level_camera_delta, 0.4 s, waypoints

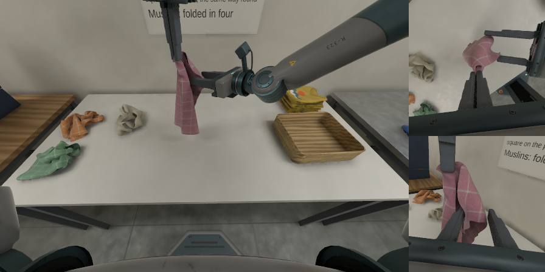R -20 245 493, -69 26 67, 69 0 72, 50. L -84 158 462, 0 100 0, 86 0 -50, 2. Base. Head 0 49. Camera 575, 0 75 66, 100 0 0

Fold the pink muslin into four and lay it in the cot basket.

R520499500500500500500 L500500500500500500498 B500500500 E500499
